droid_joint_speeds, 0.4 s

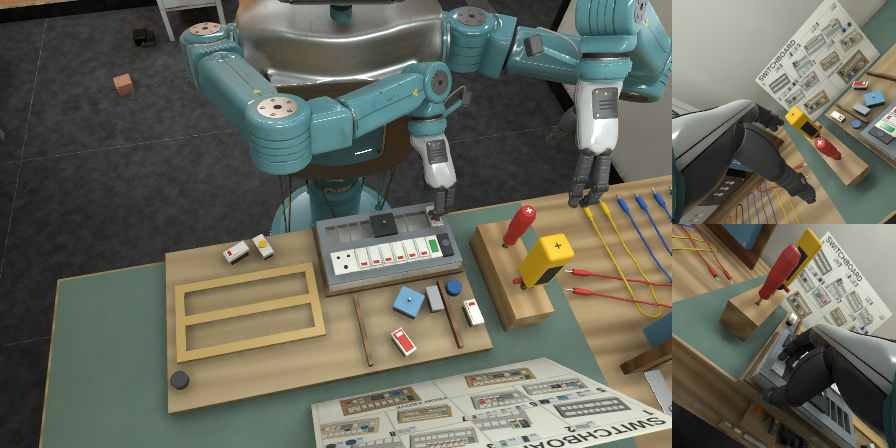R joints 117 -19 -91 105 68 -99 118, 342 157 91, 2 1 -100, 99 10 2, 49, tips 16 14 125, 21 78 125, 4 78 125. L joints 104 65 -40 123 87 -112 51, 431 309 279, 0 0 -100, -100 0 0, 96, tips 15 12 123, 21 -106 124, 4 -106 125. Torso joints 208. Camera 842 -78 854, -51 5 -86, 9 100 0

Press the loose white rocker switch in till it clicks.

[0.09, 0.18, 0.06, -0.28, 0.15, -0.12, -0.05, 0.43, 0.000, -0.004, 0.000, 0.000, 0.004, 0.001, -0.003, 0.003, -0.003, 0.00, 0.00, 0.00, 0.00, 0.00, 0.00, 0.01, 0.00, 0.000, 0.000, 0.000, 0.000, 0.000, 0.000, 0.000, 0.000, 0.000, 0.000]
